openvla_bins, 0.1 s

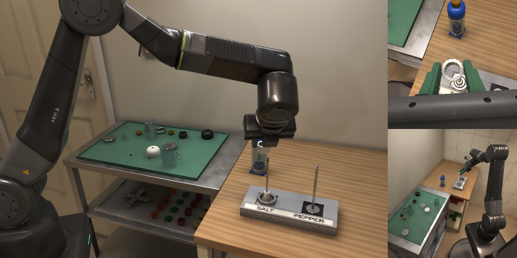R 177 33 833, 7 41 91, 100 -4 -6, 34. Base. Camera 603, -7 -90 -43

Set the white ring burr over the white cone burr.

130 131 127 129 130 128 1 128 128 128
